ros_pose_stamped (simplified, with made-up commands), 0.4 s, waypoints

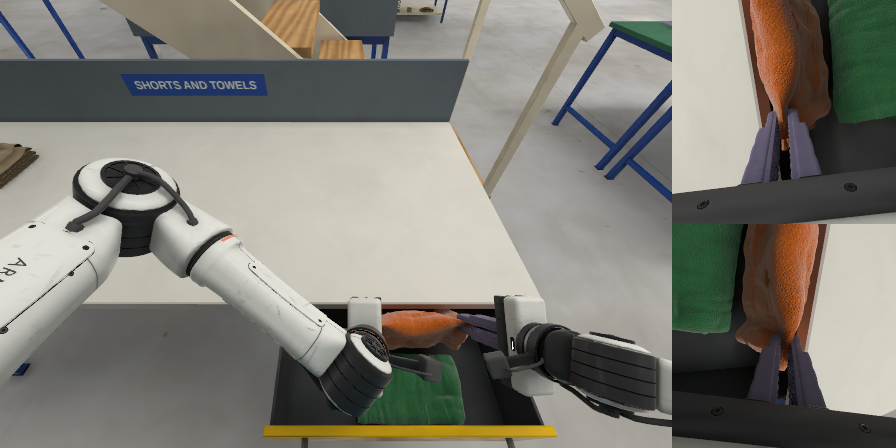R 351 -258 817, 51 12 -85, 86 0 52, 10. L 350 -73 815, 51 -20 -83, -85 0 -53, 11. Base. Head 0 49. Camera 148 0 1355, 65 0 -76, 0 -100 0
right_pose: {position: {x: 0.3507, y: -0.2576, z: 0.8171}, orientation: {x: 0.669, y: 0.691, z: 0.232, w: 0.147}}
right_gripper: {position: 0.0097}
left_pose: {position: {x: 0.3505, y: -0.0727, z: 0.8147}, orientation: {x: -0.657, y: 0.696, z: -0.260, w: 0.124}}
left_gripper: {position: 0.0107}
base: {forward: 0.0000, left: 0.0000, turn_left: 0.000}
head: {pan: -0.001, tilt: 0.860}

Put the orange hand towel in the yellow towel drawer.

right_pose: {position: {x: 0.3544, y: -0.2527, z: 0.8119}, orientation: {x: 0.663, y: 0.690, z: 0.244, w: 0.157}}
right_gripper: {position: 0.0063}
left_pose: {position: {x: 0.3531, y: -0.0724, z: 0.8104}, orientation: {x: -0.654, y: 0.694, z: -0.270, w: 0.134}}
left_gripper: {position: 0.0069}
